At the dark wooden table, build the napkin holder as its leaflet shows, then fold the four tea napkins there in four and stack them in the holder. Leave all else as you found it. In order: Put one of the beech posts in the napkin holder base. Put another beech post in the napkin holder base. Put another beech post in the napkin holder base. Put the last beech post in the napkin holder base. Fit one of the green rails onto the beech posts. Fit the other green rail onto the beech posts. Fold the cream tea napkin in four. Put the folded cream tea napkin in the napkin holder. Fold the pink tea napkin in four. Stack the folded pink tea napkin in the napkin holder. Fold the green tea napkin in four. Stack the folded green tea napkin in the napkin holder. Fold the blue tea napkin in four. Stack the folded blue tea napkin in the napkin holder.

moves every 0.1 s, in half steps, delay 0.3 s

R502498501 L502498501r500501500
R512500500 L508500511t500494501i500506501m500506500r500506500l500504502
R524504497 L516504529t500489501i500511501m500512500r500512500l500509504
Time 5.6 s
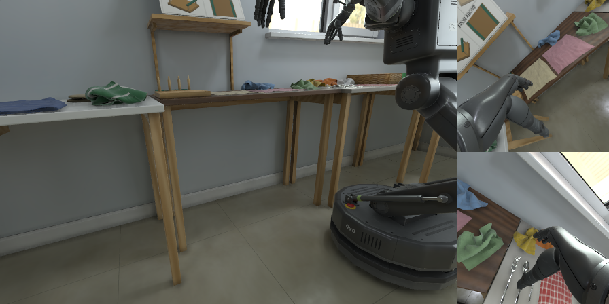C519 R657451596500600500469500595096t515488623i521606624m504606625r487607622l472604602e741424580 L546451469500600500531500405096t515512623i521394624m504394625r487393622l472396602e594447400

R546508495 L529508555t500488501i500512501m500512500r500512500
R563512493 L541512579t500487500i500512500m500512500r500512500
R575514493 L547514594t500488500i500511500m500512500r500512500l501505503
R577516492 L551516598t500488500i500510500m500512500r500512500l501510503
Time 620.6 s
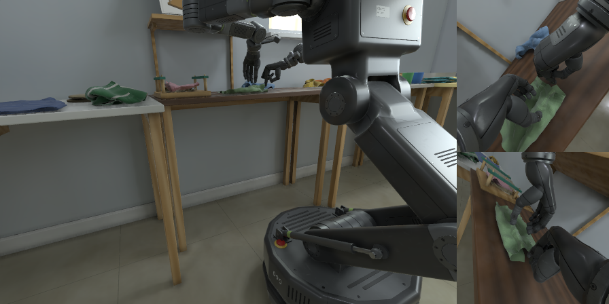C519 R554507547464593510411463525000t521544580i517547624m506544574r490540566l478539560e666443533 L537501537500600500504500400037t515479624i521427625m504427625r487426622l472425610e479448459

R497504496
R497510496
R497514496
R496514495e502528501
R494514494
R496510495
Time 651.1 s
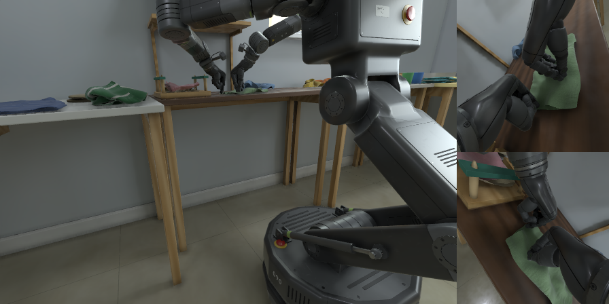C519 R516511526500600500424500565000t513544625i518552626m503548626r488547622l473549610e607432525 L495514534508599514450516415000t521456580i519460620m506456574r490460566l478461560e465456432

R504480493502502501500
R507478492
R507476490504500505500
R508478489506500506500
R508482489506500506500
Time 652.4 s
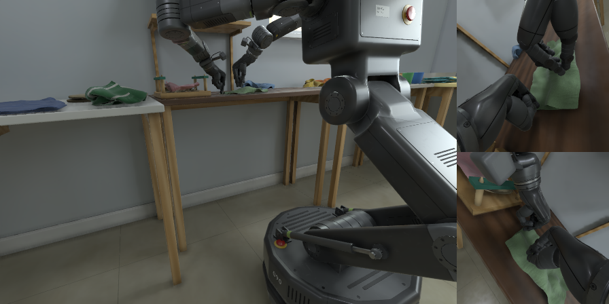C519 R517506524496600504424495565000t514541625i521552626m503551625r488550622l473552610e609428525 L495514534508599514450516415000t521456580i519461620m506456574r490460566l478461560e465456432

Rm501499499 Li500501500
Ri499498499
hold
Ri500497499
Rt501504499i500497499
hold
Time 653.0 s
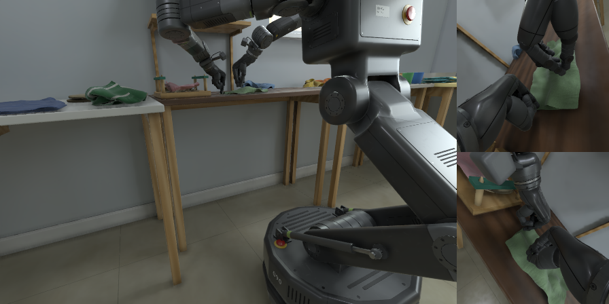C519 R517506524496600504424495565000t514542624i522552626m504550625r488551622l473553610e609428525 L495514534508599514450516415000t521456580i519461620m506456574r490460566l478461560e465456432

hold
Li499499500
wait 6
Li500501500
hold
hold
hold
hold
Li500499500
hold
hold
Li499499501
hold
hold
hold
hold
hold
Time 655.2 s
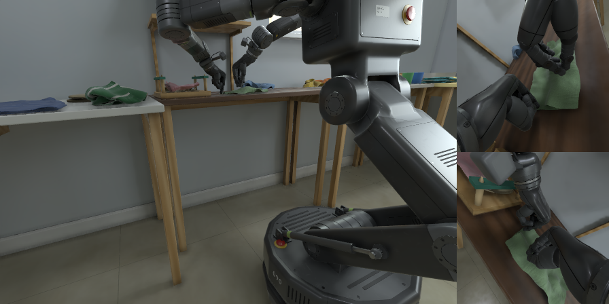C519 R517506524496600504424495565000t514543624i522552626m504550625r488551622l473553610e609428525 L495514534508599514450516415000t521456580i519461621m506456574r490460566l478461560e465456432

Li499498501
Li499497501
hold
Li499496501
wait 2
Li499498501
hold
Li499499501
Rt500503498 Li499500501
Ri500498499
hold
Rt501504498i500497499 L503498499i500500499
Rt501504499 L503490499e499492502
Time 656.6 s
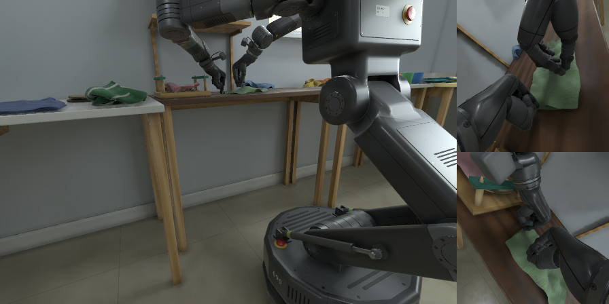C519 R517506524496600504424495565000t514542624i522552626m504550625r488551622l473553610e609428525 L495514534508599514450516415000t521456580i519461621m506456574r490460566l478461560e465456432

L500486500i499498501e499490502
L500484500i499496502
Li499493503
Li499494503
hold
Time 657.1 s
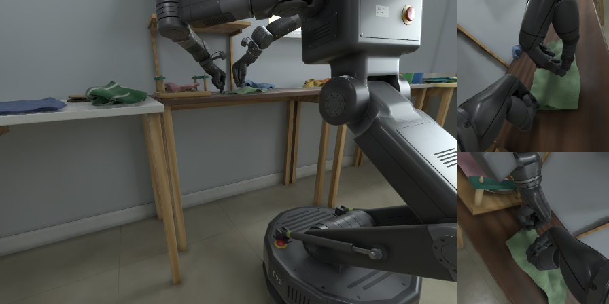C519 R517506524496600503424495565000t514542624i522551626m504550625r488551622l473553610e609428525 L495513534508599514450516415000t521456580i519460621m506456574r490460566l478461560e465455433

hold
R501500498502498501500 L502492501
R500500496503498504500 L503484504500502500500
R498502492504496505500 L501474507
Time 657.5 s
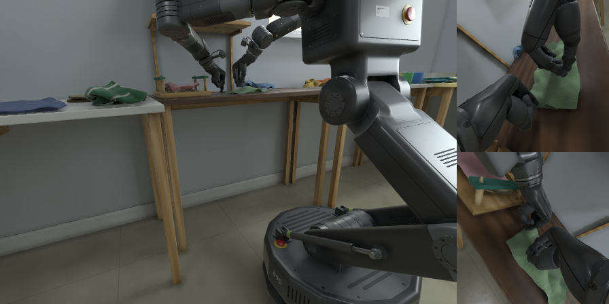C519 R517506524496600504424495565000t514542624i522551626m504550625r488551622l473553610e610428525 L494512534508599514450516415000t521456580i517452624m506456574r490460566l478461560e465454432

R497502494505496507500 L500468509
R497504494507494508500 L500468513501500498500
R498506495507494508500e499508502 L502472517
R498508495507494508500 L505482523
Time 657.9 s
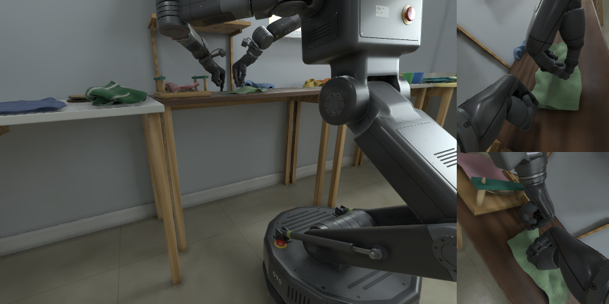C519 R517506523494600505424492564000t514542624i522551626m504550625r488551622l473553610e609428525 L494510534508599514449516415000t521456580i517452624m506456574r490460566l478461560e465454433

R498508495505494507500 L510492528502500501500
R498508495505494507500t501505499 L511502531
R501510494505494507500 L510508528
R501512494507496508500i499497499 L507518517
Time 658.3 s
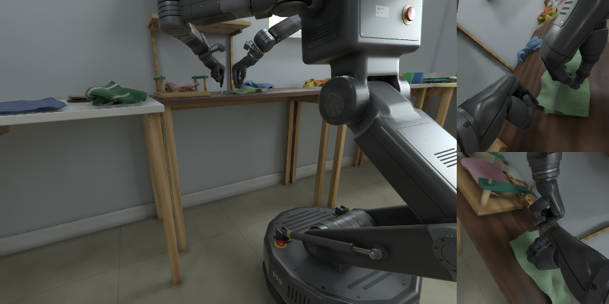C519 R516507522489599509422486561000t514542624i522551626m504550625r488551622l473553610e610430525 L494506538509599514449517415000t521456580i517452624m506456574r490460566l478461560e466453435

R500514496505498507500 L505524507
R500512496505500507500i499497499 L503526499
R499510497t500504499 L501518498
Rt501510497i499491497m500494499r500496500l500496500
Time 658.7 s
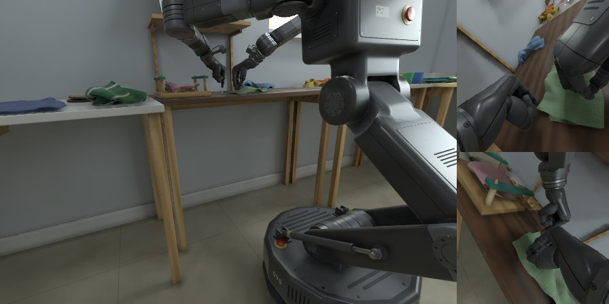C519 R515510522484598512421480557000t515543624i522552626m504550625r488551622l473553610e610432526 L496507543509598515449517416000t521456580i517452624m506456574r490460566l478461560e468454440

Rt502518494i499487495m500492498 L503502499
Rt503524491i498484494m500491497
Rt503524491
hold
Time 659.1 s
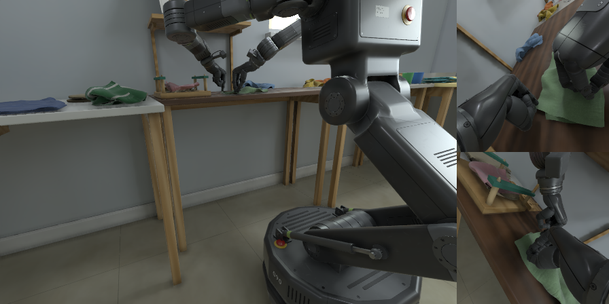C519 R514512521481597514421476557000t514543624i522551626m504550626r488550622l472552610e610436527 L495512543509598515449517416000t521456580i517452624m506456574r490460566l478461560e468456441

Ri494490495
R503500499m502495497 L503498499
Ri496489495 L503500499
R503502499i500486494m502493496 L503502499e502496505
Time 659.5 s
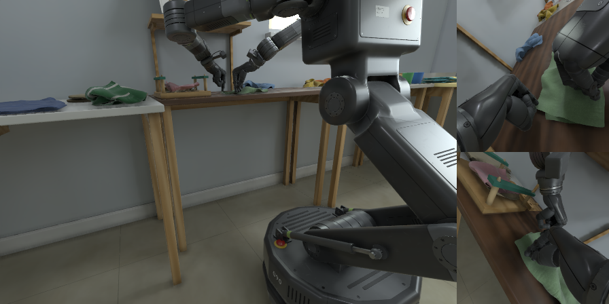C519 R514512521481597514421476557000t515552623i526546624m503546625r488547622l473549610e610436527 L495512543509598515449517416000t521456580i517452624m506456574r490460566l478461560e469456441

R503502499 L503502499
R503504499 L503502499
R503504499 L503504499
R503502499 L503504499
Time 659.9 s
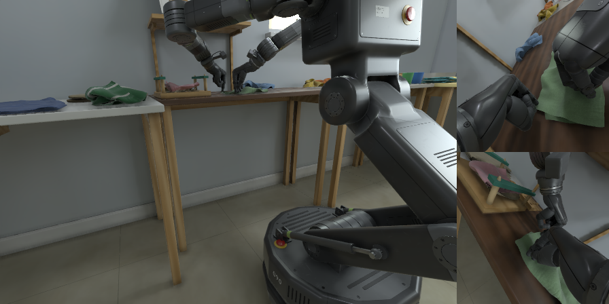C519 R514512521481597514421476557000t513554622i520550625m503548626r488547622l473549610e610436527 L496512543509598515449517416000t521456580i517452624m506456574r490460566l478461560e469456441

R503502499 L503502499
hold
R503502499
hold
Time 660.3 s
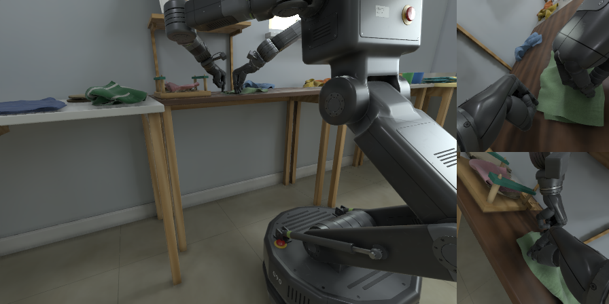C519 R515513521481597514421476557000t512554622i519550625m502548626r488547622l473549610e610437527 L496513543509598515449517416000t521456580i517452624m506456574r490460566l478461560e469456441

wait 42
L503500499
hold
L503502499
L502502496
L502502492
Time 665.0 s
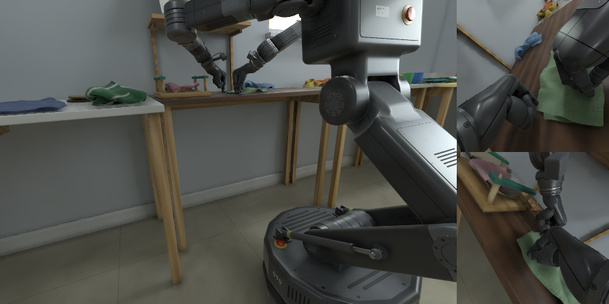C519 R515513521481597514421476557000t512554622i519550625m502548626r488547622l473549610e610437527 L496514543509598515449517416000t521456580i517452624m506456574r490460566l478461560e469456441

L500502487i500499500
L501502482
L501502482
L501502482i500502499
L501502482i500504499
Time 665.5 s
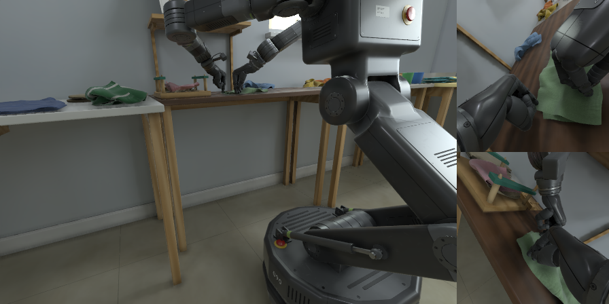C519 R515513521481597514421476557000t512554622i519550625m502548626r488547622l473549610e610437527 L496514543509598515449518416000t521456580i517452625m506456574r490460566l478461560e468457440

L499502481i500504499
L499502481i500502499
L501502482i500500499
L501502482
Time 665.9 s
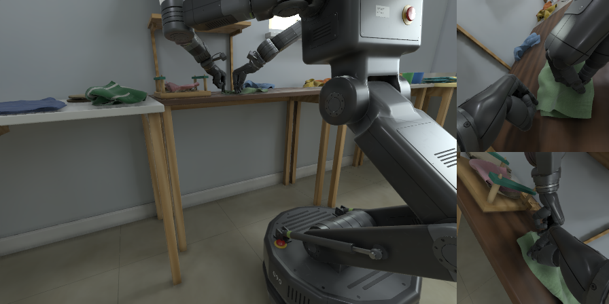C519 R515513521481597514421476557000t512554622i519550625m502548626r488547622l473549610e610437527 L495514540509598516449518416000t521456580i517452624m506456574r490460566l478461560e467456438

hold
hold
L502500496
hold
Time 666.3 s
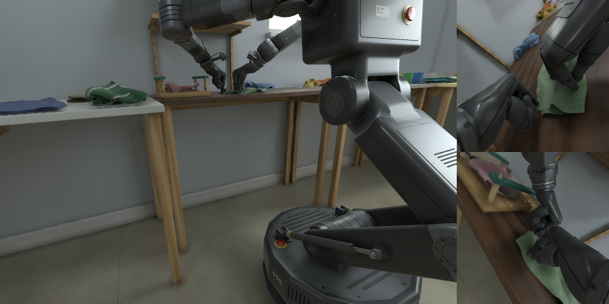C519 R515513521481597514421476557000t512554622i519550625m502548626r488547622l473549610e610437527 L495514537509598515449518416000t521456580i518455624m506456574r490460566l478461560e466456435

hold
Li499498501
hold
Li499497501
Li499497501
Li499497501
Li499497501
Li499497501
Li499497501
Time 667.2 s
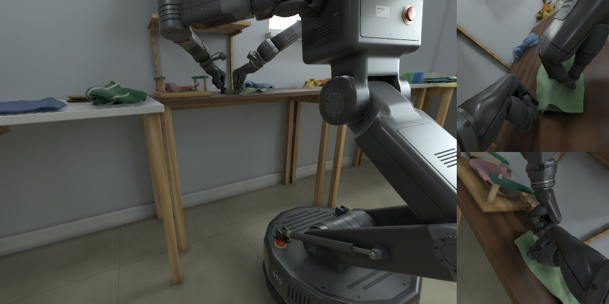C519 R515513521481597514421476557000t512554622i519550625m502548626r488547622l473549610e610437527 L495514536509598515449518416000t521456580i517453624m506456574r490460566l478461560e466456434

Li499497501
Li499497501
Li499497501
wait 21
Li500498500
hold
hold
Li500499501
Li499499501
Li499500500
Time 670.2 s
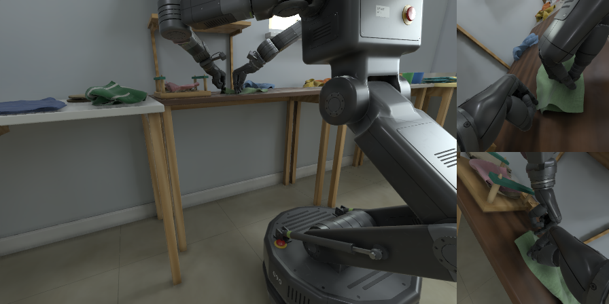C519 R515513521481597514421476557000t512554622i519550625m502548626r488547622l473549610e610437527 L495514536509598515449518416000t521456580i517451624m506456574r490460566l478461560e466456434

hold
hold
Li500501500
hold
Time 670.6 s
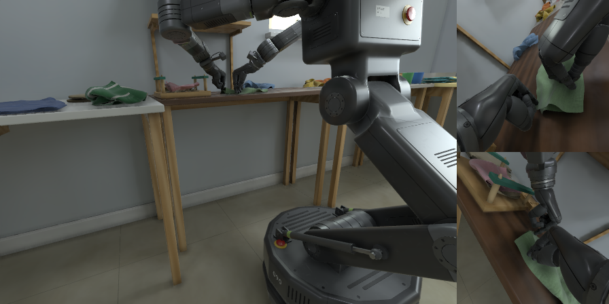C519 R515513521481597514421476557000t512554622i519550625m502548626r488547622l473549610e610437527 L495514536509598515449518416000t521456580i517452625m506456574r490460566l478461560e466456434

R503498499 Li500501499
R503492499 Li500501499
R503488499
R501488498 Li500502499
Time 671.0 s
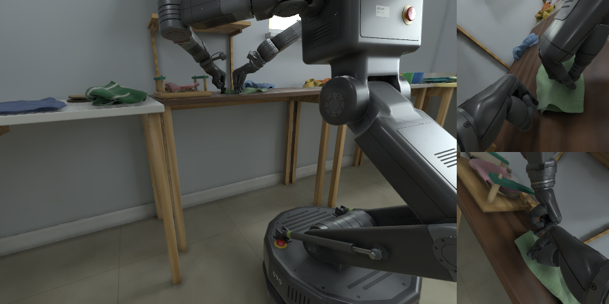C519 R515513521481597514421476557000t512554622i519550625m502548626r488547622l473549610e610437527 L495514536509598515449518416000t521456580i517452625m506456574r490460566l478461560e466456434

Li500503499
Li501505498
Li501505498
Li501505498
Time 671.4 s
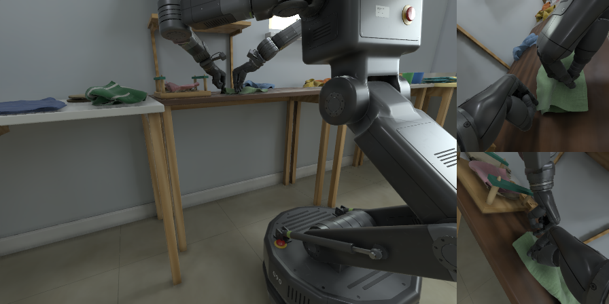C519 R515512521481597514421476557000t512554622i519550625m502548626r488547622l473549610e610436527 L495514536509598515449518416000t521456580i517453624m506456574r490460566l478461560e466456434

Li501504498
R503496499t505513494m502493496r500501500l500501500
R504492502498500499500t504500500i501495498m502502499r500504499l497508501 Li500502499
R504486505497502496500t504478503i501514501m500516501r499521501l497520501
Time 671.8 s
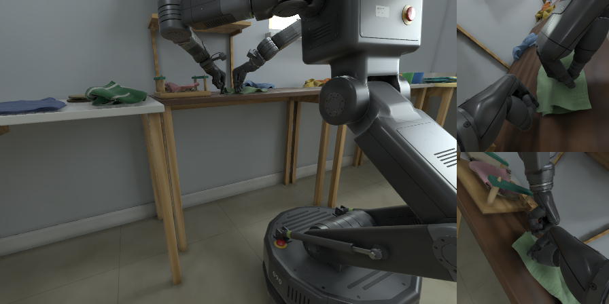C519 R515512521481597514421476557000t512554622i519550625m502548626r488547622l473549610e610436527 L495514536509598515449518416000t521456580i519459622m506456574r490460566l478461560e466456434

R502478508495506493500t504470503i502525500m501525500r499528501l500526500 Li500501500
R502472508492506489500t502464504m501523501r500519500l502520499e491464488 Li500501500
R502468513491508488500i500520501m502516500r501510499l503509499e492460486
R504472514491508488500t500488500i500507500r501505499l501504499
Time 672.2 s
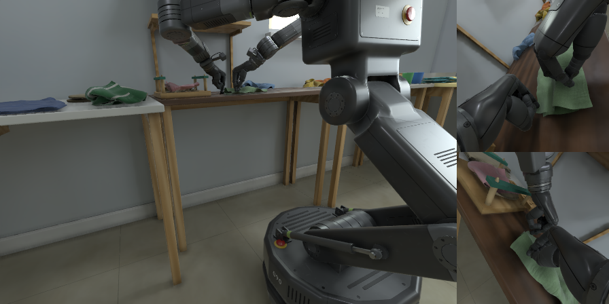C519 R515511522482598513421478558000t513553620i521551624m502553624r487559622l470562611e610435527 L495514536509598515449517416000t521456580i519461620m506456574r490460566l478461560e466456434

R501476519490508490500
R499482522490508490500m500501500r500502500 Li500499500
R496486528490510490500
R497490526491508491500
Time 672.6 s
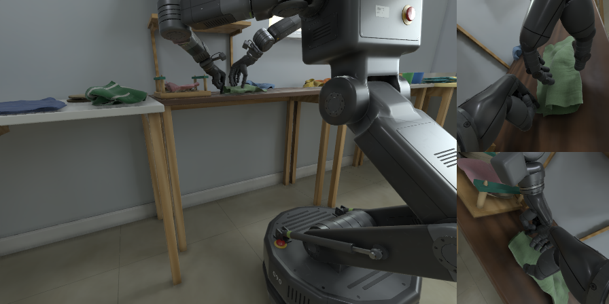C519 R515506524491599508423488563042t515519625i521575625m504575625r488576622l472577609e609428524 L495514536509598515449517416000t521456580i519461621m506456574r490460566l478461560e466456434

R497492521493508492500
R500496516 Li499499501
R500496509497502496500
R503498504
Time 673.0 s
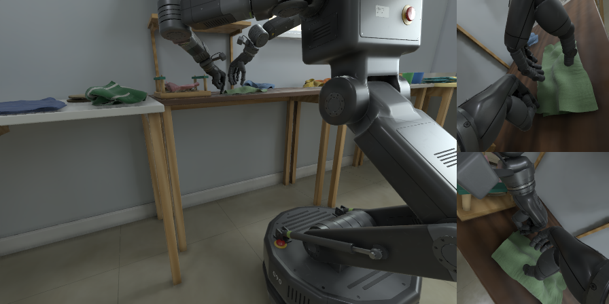C519 R515504529497600502426497567043t515518624i521576625m504576625r488577622l472578609e608427523 L495514536509598515449517416000t521456580i519461620m506456574r490460566l478461560e466456434

Li499498501
hold
hold
L503492499i499497501
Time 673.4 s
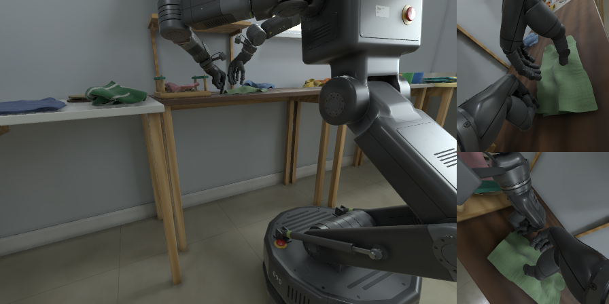C519 R514503530500600500427500568043t515518624i521576625m504576625r488577622l472578609e607427523 L495514536509598515449517416000t521456580i519461621m506456574r490460566l478461560e466456434

L503486499
L503484499i499496501
Li499495502
L503496499i499495502
hold
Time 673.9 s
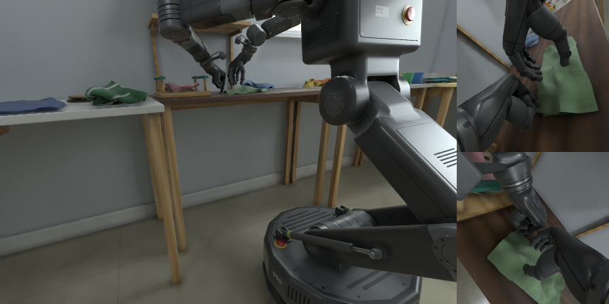C519 R514504530500600500427500568043t515518624i521576625m504576625r488577622l472578609e607427523 L495513536509598515449517416000t521456580i518458622m506456574r490460566l478461560e466456434

hold
Li500499501
R504496500t500503500i500497500m500497500r500497500l500497500 L503496499
R513488505502502501500t501506500m500498500 L503492499
R525478513502504501500t500502500i500498500m500498500r500498500 L503488499
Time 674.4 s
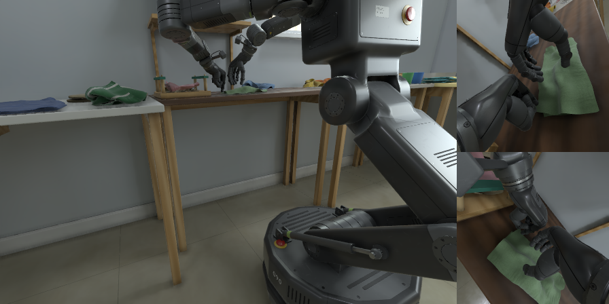C519 R514503530500600500427500568043t515518624i521576625m504576625r488577622l472578609e607427523 L495512536509598515449517416000t521456580i517452624m506456574r490460566l478461560e466455434

R542466523500506500500i500499500r500499500 L504482497
R554460530500508500500 L504480497
R564466537502508501500 L502476496497500501500
R567476541504506505500e562476516 L501476498
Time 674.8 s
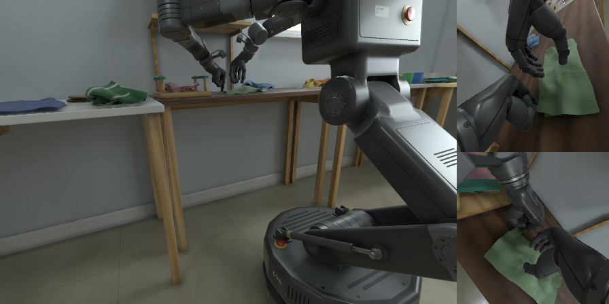C519 R517501532500600501428499570037t515521624i521573625m504573625r488574622l472576609e609426524 L495511536509598515449517416000t521456580i517452625m506456574r490460566l478461560e466455434

R569484545504504505500 L501476498
R571486545504504505500 L503476499499502502500
R571488545505504503500 L504474497e501484503
R571488545507504504500 L505476498499504502500
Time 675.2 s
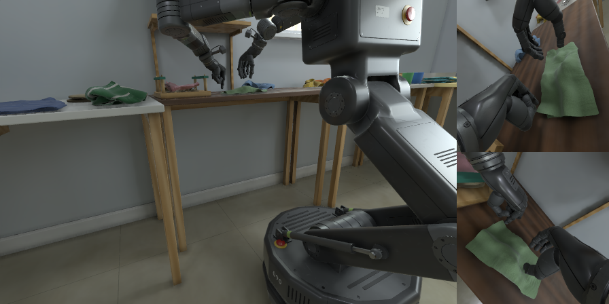C519 R528496539498600502431497573038t515520624i521573625m504573625r488574622l472575609e619421527 L495508536509599514449516415000t521456580i517452625m506456574r490460566l478461560e466453434

R569486545506504506500 L506478497497504501500
R570488543504504505500 L508480498497506501500
R571488545504504505500 L507476499497506501500
R571488545504504505500 L507478499499506502500
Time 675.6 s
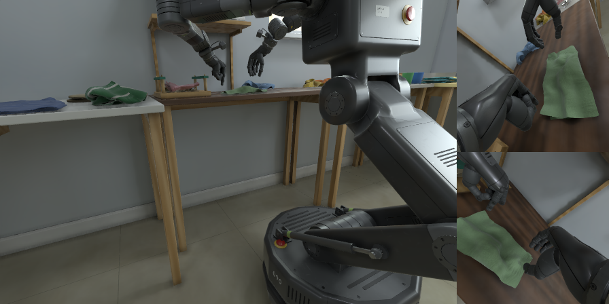C519 R541493548495600506433492574038t515520624i521573625m504573625r488574622l472575609e633419529 L495504535508599513448515416000t521456580i517452625m506456574r490460566l478461560e465451434

R571488545506504506500 L508478498496506503500
R569488545505504503500e565498494 L511478497496506503500
R571488545505504503500 L510476499496508503500
R567486544504504505500 L508478498
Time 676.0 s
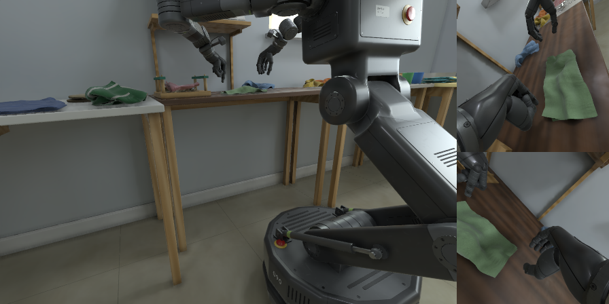C519 R554492557492599509436488576038t515520624i521573625m504573625r488574622l472575609e647419530 L496500535508599511445514418000t521456580i517452625m506456574r490460566l478461560e466450435

R558490536504504505500 L505482498499506502500
R544492528 L505486498499504502500
R524496515502502501500
hold
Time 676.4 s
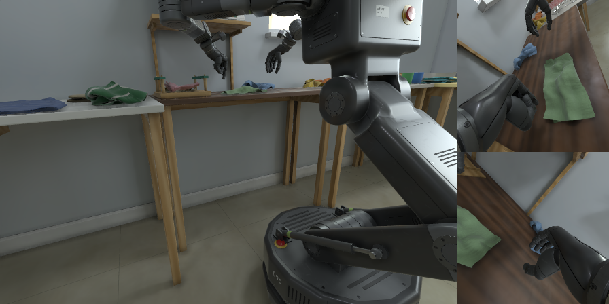C519 R566490566490599513438484577038t515520624i521573625m504573625r488574622l472575609e659419529 L498496535507599509441511420000t521456580i517452625m506456574r490460566l478461560e466448436

R501498498 L501498498
hold
hold
hold
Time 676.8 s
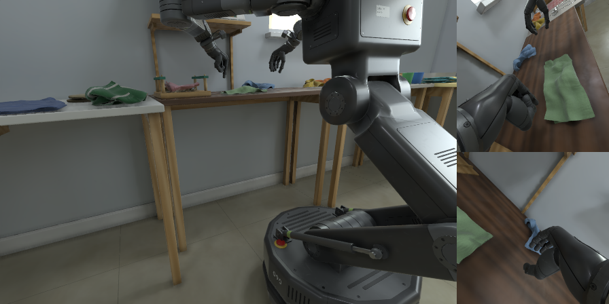C519 R571489569489598514439482577038t515520624i521573625m504573625r488574622l472575609e665421528 L498495535506599509440511421000t521456580i517452625m506456574r490460566l478461560e466447437

hold
Lt500500508i499492502m500500504r500500501
Lt498508529i499473504m499499520r500501513l501502505
Lt496532542i501455502m498478542r499493537l500499526
Lt495550532i501457498m498445543r497456552l497475546
Lt497544514i502471496m499448527r498439540l493445539
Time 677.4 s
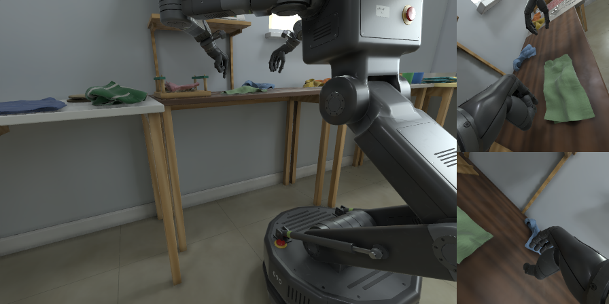C519 R570489569489598514439483577038t515520624i521573625m504573625r488574622l472575609e665421528 L498495535506599509440511421000t521456586i517447626m506457577r490460567l478462560e466447437

Lt498527500i504485496m500465507r499450515l494441515
Lt499511498m500483500r500474500l498460495
Li502497499r500488498l501485494
Lr500493499l501493496
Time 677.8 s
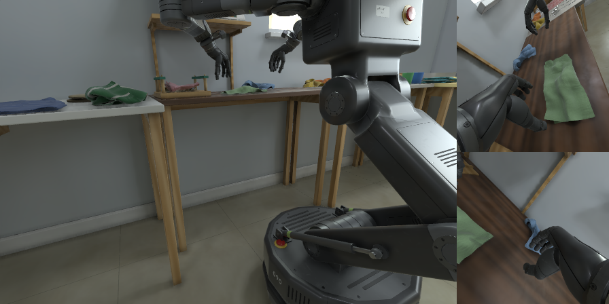C519 R570489569489598514439483577038t515520624i521573625m504573625r488574622l472575609e665421528 L498495535506599509440511421089t516505625i518398625m504406626r487412624l473423611e466447437

L505498498500502500500t500493501i500502500m500505500r500503499l500504502
L514498499497506501500t500489501i500508500m500512500r500511500l500506503
L527500501496512503500t500487501i500509500m500512500r500511500
L540500501494518506500t500488500i500507499m500512500r500512500l500507503
